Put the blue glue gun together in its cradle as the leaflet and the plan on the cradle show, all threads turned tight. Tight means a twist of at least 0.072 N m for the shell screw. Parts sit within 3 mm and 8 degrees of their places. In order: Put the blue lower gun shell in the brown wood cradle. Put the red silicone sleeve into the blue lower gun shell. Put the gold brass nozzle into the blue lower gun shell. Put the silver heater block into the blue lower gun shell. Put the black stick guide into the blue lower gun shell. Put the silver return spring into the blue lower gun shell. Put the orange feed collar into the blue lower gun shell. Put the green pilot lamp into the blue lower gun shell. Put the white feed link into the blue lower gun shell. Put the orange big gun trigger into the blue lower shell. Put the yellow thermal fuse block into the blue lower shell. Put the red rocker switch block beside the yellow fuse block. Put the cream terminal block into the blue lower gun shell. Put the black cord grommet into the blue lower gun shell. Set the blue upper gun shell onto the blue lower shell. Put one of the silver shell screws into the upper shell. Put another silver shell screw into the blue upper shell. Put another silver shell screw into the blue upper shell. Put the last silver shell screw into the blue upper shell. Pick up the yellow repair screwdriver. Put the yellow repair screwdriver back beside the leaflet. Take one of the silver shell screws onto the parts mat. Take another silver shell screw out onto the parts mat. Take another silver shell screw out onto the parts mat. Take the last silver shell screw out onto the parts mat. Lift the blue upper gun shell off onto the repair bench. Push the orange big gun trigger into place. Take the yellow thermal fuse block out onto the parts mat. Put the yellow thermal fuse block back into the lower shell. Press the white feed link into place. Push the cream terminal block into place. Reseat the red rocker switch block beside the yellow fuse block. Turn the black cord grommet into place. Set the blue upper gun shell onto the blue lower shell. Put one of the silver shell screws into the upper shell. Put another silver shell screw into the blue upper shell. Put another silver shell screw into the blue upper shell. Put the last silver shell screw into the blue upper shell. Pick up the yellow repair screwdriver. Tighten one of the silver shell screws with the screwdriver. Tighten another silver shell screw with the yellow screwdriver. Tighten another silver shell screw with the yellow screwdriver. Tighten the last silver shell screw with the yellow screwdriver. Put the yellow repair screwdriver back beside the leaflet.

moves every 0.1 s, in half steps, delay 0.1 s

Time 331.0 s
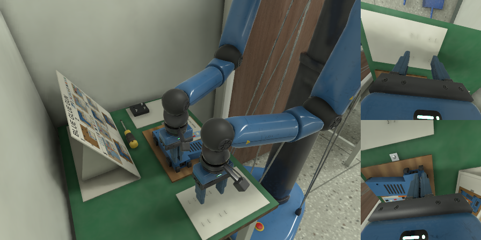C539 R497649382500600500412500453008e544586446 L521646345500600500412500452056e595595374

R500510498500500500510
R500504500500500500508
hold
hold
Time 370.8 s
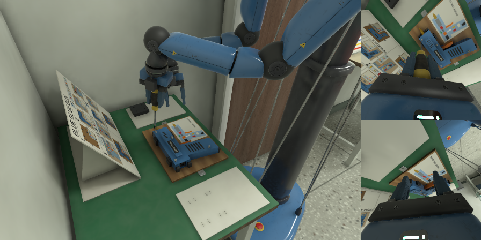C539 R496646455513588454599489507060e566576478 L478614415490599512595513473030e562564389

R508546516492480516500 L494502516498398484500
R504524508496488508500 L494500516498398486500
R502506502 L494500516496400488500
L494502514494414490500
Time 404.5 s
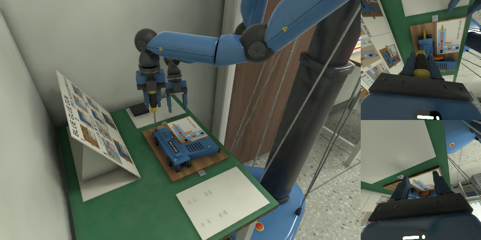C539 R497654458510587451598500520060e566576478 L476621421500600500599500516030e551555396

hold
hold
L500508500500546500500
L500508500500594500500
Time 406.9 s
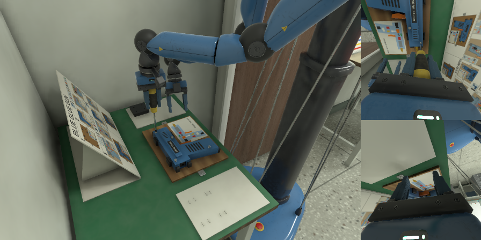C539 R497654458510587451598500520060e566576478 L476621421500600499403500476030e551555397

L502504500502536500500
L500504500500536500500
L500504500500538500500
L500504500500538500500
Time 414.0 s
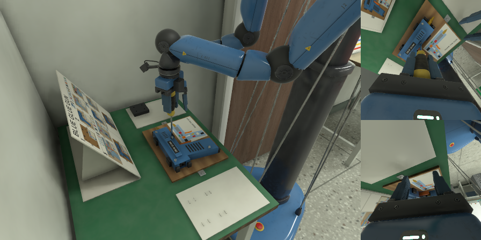C539 R497654458510587451598500520060e566576478 L492618413500600500555500584030e568567390

L500516498500506500500
L500512498500548500500
L500508500500592500500
L500508500500610500500
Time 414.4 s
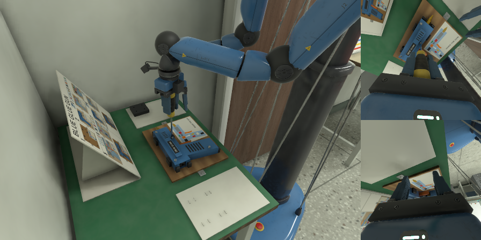C539 R497654458510587451598500520060e566576478 L492620412500600500567500574030e568566390

L500508500500614500500
L500508498500616500500
L500508498500616500500
L500508498500614500500
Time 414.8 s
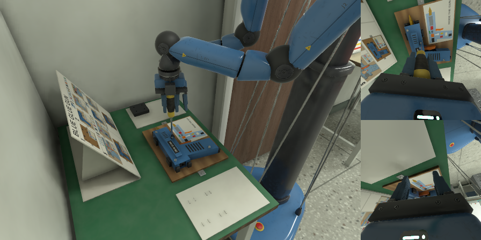C539 R497654458510587451598500520060e566576478 L492620412500600500600500498030e568566390

L500508500500614500500
L500508500500616500500
L500508500500616500500
L500508498500614500500
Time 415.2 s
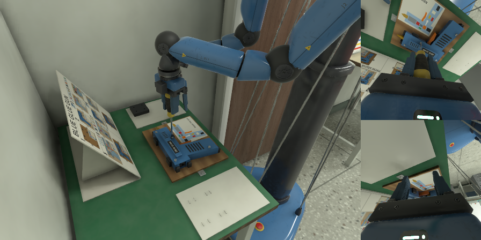C539 R497654458510587451598500520060e566576478 L492620412500600500563499422030e568566390

L500508498500614500500
L500508500500616500500
L500508500500616500500
L500508500502614500500
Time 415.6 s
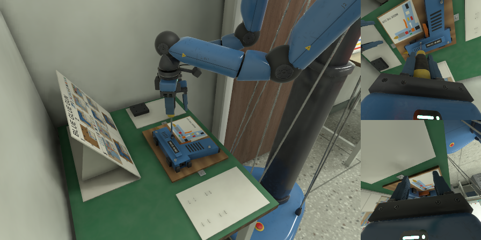C539 R497654458510587451598500520060e566576478 L492620412500600500480500402030e568566390

L500508498502614500500
L500508500500616500500
L502508500500616502500
L502508500500616502500
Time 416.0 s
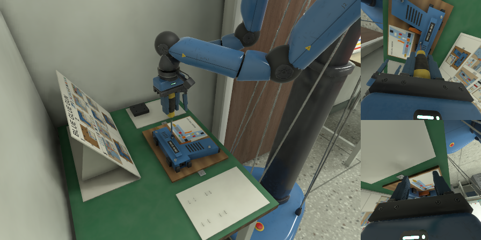C539 R497654458510587451598500520060e566576478 L492620412500600500412500452030e568566390

L500508500500614500500
L500508500500614500500
L500508500500616500500
L500508500500616500500
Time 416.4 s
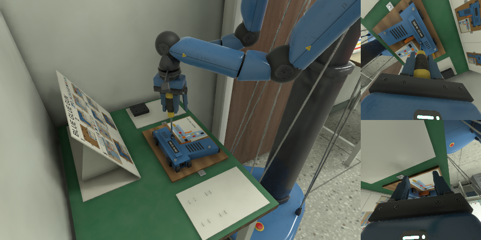C539 R497654458510587451598500520060e566576478 L492620412500600500407500537030e568566390

L500508500500616500500
L500508500500614500500
L500508498500606500500
L502508498502568500500
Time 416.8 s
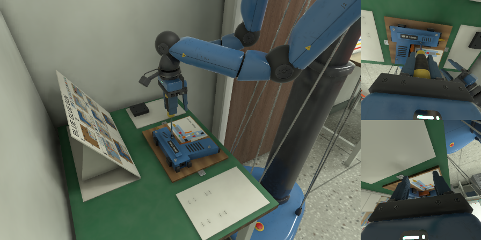C539 R497654458510587451598500520060e566576478 L492620413500600499469501595030e568566390

hold
L500506500500504500500
hold
L500504500
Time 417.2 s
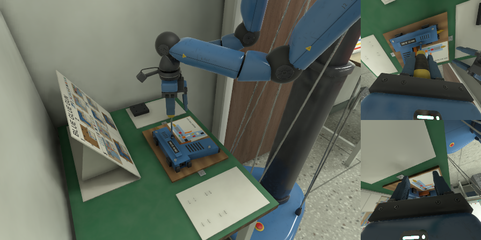C539 R497654458510587451598500520060e566576478 L492620412500600500498500600030e568567390

L502498500
L500492500500492500500
L500490500500450500500
L500494500500408500500
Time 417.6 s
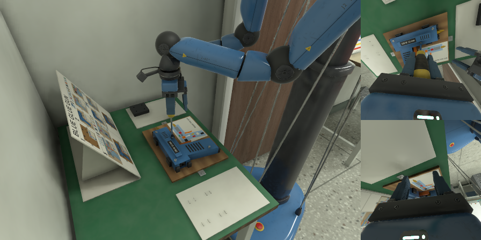C539 R497654458510587451598500520060e566576478 L492620412500600500496500600030e568567390

L502498500500390500500
L500498500500386500500
L500500500500384500500
L500500500500384500500
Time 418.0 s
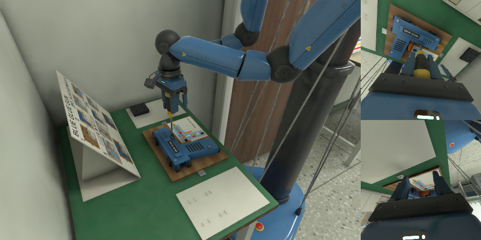C539 R497654458510587451598500520060e566576478 L492619412500600500426500568030e568567390

L500500500500384500500
L500498500500386500500
L502498500500386500500
L502498500500384500500
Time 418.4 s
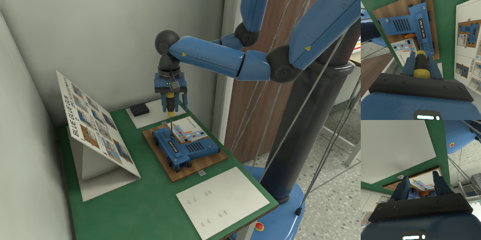C539 R497654458510587451598500520060e566576478 L492619412500600500401500485030e568567390

L500500500500384500500
L500500500500384500500
L500500500500384500500
L500500500500386500500
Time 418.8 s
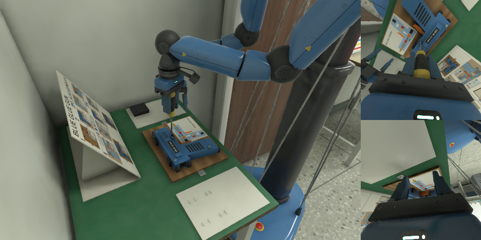C539 R497654458510587451598500520060e566576478 L492619412500600500449500414030e568567390

L500498500500384500500
L500498500500384500500
L500498500500386500500
L502500500500386500500
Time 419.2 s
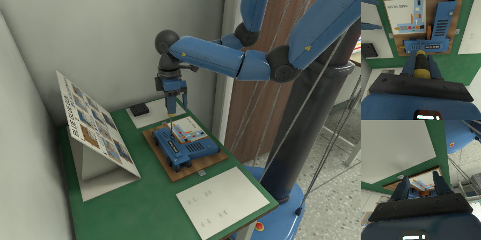C539 R497654458510587451598500520060e566576478 L492619412500600500535500406030e568566390

L502500500500384502500
L500500500500384502500
L500498500500384500500
L500500500500392500500
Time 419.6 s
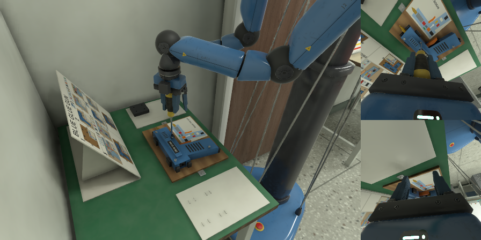C539 R497654458510587451598500520060e566576478 L492619412500600500595500468030e568567390

L500506500500434500500
L500512500500486500500
L500510500500546500500
L502508498500594502500
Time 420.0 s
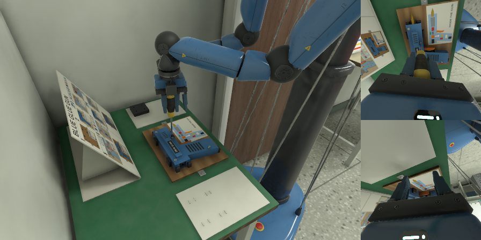C539 R497654458510587451598500520060e566576478 L492620412500600500599500517030e568566390

L500506498500612500500
L500506500500616500500
L500506500500618500500
L500506500500618500500
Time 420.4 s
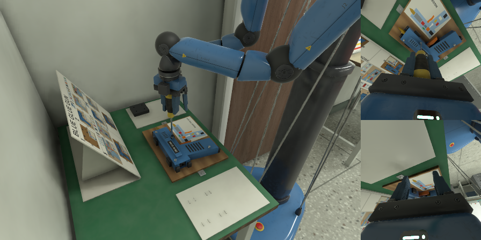C539 R497654458510587451598500520060e566576478 L492620412500600500582500443030e568567390

L500506500500618500500
L500506500500618500500
L500506500500618500500
L500506500500618500500
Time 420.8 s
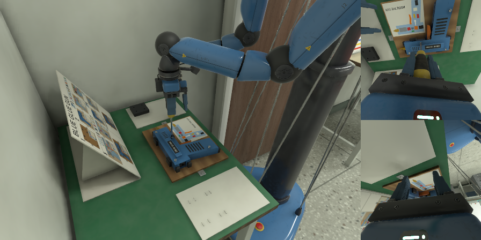C539 R497654458510587451598500520060e566576478 L492620412500600500507500400030e568566390

L500506500500618500500
L500506500500618500500
L500506500500616500500
L500506500502616500500
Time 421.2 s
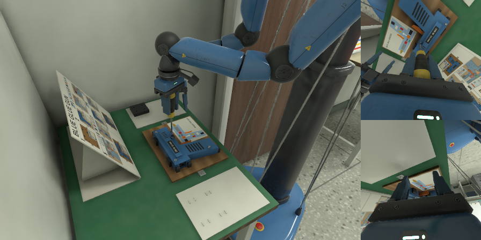C539 R497654458510587451598500520060e566576478 L492620412500600500427500432030e568566390

L500506498502618500500
L500506500500618500500
L502506500500618502500
L502506500500618502500
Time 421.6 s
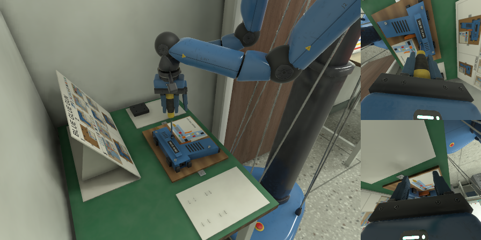C539 R497654458510587451598500520060e566576478 L492620412500600500401500513030e568566390

L500506500500618500500
L500506500500618500500
L500506500500618500500
L500506500500610500500
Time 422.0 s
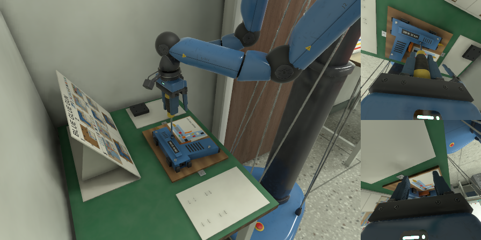C539 R497654458510587451598500520060e566576478 L492620412500600500448500586030e568567390

L500506500500568500500
L500506500500524500500
hold
hold
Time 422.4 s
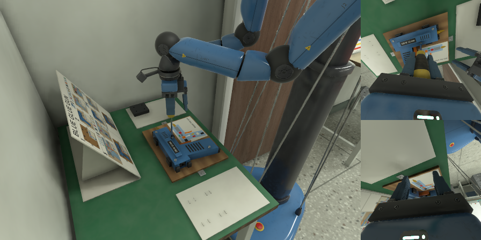C539 R497654458510587451598500520060e566576478 L492620413500600500497500600030e568566390

L502498498
L502492498502494500500
L500492500500452500500
L500494500500408500500
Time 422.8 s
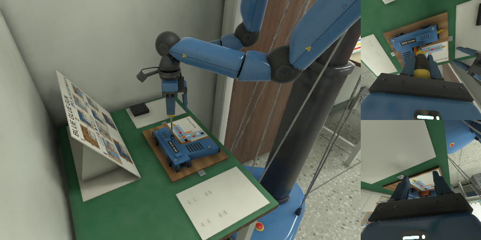C539 R497654458510587451598500520060e566576478 L492620412500600500496500600030e569567390

L500496500500388500500
L500498500500386500500
L500500500500386500500
L500500500500384500500
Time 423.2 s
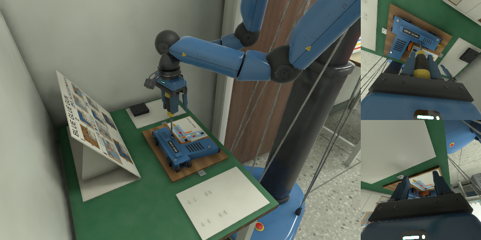C539 R497654458510587451598500520060e566576478 L492619412500600500426500567030e568567390

L500500500500384500500
L502500500500384500500
L502498500500384500500
L500498500500386500500
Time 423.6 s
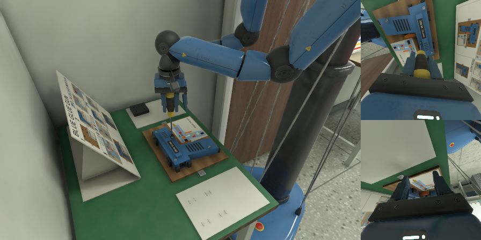C539 R497654458510587451598500520060e566576478 L492619412500600500401500485030e569567390

L500498502500386500500
L500500500500384500500
L500500500500384500500
L500498500500384500500
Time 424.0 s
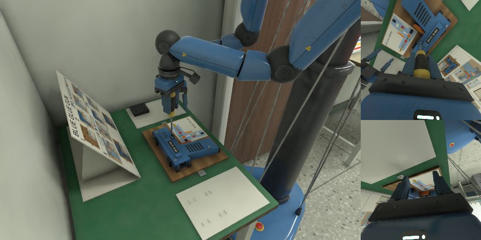C539 R497654458510587451598500520060e566576478 L492619412500600500449500414030e568567390

L500498500500384500500
L500500500502386500500
L502500500502386500500
L502498500500384500500
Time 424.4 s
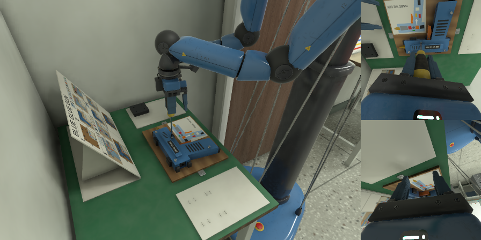C539 R497654458510587451598500520060e566576478 L492619412500600500535500406030e568567390

L500498500500384500500
L500500500500384500500
L500500500500384500500
L500500500500392500500
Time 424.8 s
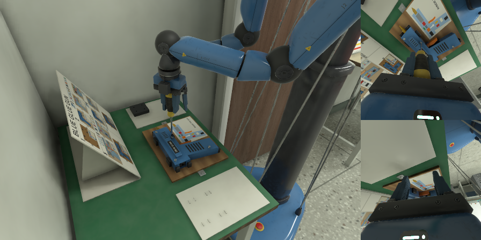C539 R497654458510587451598500520060e566576478 L492619412500600500595500468030e568567390

L500506500500434500500
L500512500500486500500
L502508500500546500500
L502508500500594502500
